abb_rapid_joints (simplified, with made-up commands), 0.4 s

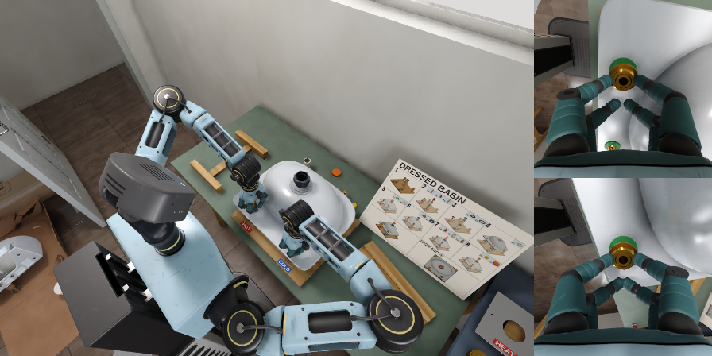R joints 103 48 -107 133 -88 79 -85, 333 -127 158, 0 0 -100, 98 -19 0, 22, tips 18 -18 130, 19 20 130, -19 5 126, -19 -5 126. L joints 119 34 -121 128 -79 66 93, 340 93 158, 0 1 -100, 99 13 0, 25, tips 19 21 131, 19 -20 130, -19 -11 128, -19 9 128. Torso joints 668. Base. Camera 82 -343 1013, 35 47 -81, 73 -68 -7
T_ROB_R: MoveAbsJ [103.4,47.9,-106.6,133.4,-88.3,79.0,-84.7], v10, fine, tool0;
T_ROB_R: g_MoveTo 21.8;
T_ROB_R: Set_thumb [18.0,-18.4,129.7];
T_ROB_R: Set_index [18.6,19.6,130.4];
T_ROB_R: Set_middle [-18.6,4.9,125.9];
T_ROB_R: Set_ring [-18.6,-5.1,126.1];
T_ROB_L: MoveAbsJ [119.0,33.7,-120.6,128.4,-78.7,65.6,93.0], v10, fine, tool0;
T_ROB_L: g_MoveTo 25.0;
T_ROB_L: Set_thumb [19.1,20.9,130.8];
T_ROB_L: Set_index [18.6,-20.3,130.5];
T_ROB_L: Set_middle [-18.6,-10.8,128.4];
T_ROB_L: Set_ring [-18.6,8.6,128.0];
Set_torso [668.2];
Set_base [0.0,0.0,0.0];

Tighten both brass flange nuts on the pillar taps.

T_ROB_R: MoveAbsJ [103.6,45.3,-106.7,135.0,-88.1,78.3,-18.9], v50, fine, tool0;
T_ROB_R: g_MoveTo 7.0;
T_ROB_R: Set_thumb [18.2,2.6,120.7];
T_ROB_R: Set_index [18.6,-14.4,112.4];
T_ROB_R: Set_middle [-18.6,-13.0,115.0];
T_ROB_R: Set_ring [-18.6,12.9,115.2];
T_ROB_L: MoveAbsJ [116.7,37.4,-118.9,132.8,-81.9,67.4,33.4], v50, fine, tool0;
T_ROB_L: g_MoveTo 9.4;
T_ROB_L: Set_thumb [18.1,8.3,127.5];
T_ROB_L: Set_index [18.6,-2.2,124.5];
T_ROB_L: Set_middle [-18.6,-3.0,125.3];
T_ROB_L: Set_ring [-18.6,0.2,125.0];
